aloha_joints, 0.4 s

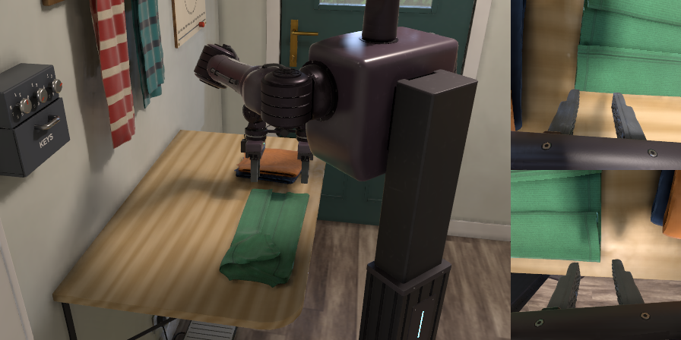R joints 81 35 -106 104 -68 -4 110, 388 -100 71, -12 10 -99, 73 -67 -16, 36. L joints 90 0 -120 68 -70 15 27, 484 22 71, -12 11 -99, -73 66 16, 37. Torso joints 813. Base. Camera -705 830 861, 73 -50 -47, -56 -83 0
[1.568, -0.001, -2.102, 1.190, -1.215, 0.258, 0.469, 0.33, 1.409, 0.610, -1.851, 1.822, -1.185, -0.076, 1.927, 0.33, 0.813, 0.000, 0.000, 0.000]

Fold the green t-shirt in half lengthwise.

[1.554, -0.068, -2.125, 1.094, -1.220, 0.298, 0.412, 0.33, 1.397, 0.583, -1.846, 1.796, -1.177, -0.071, 1.962, 0.33, 0.813, 0.000, 0.000, 0.000]
